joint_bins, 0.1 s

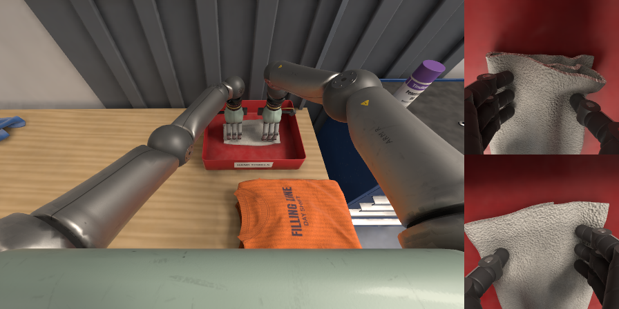R joints 85 3 -129 37 -59 27 -48, 686 -161 830, 1 1 -100, -100 -2 -1, 76, tips 0 -48 145, 23 46 147, 0 46 147, -23 46 147. L joints 57 -15 -14 24 -27 -81 -132, 685 -8 830, 1 -1 -100, 100 2 1, 64, tips 0 43 145, 23 -40 147, 0 -39 147, -23 -40 146. Torso joints 785. Base. Head 0 57. Camera 126 -1 1498, 54 0 -84, 0 -100 0

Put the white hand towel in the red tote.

128 128 128 128 128 128 128 157 128 128 128 128 128 128 128 128 128 128 128 128 124 127 129 135 141 124 116 129 128 128 128 128 128 128 128 128 128 128 129 128 128 128 128 128 128 128
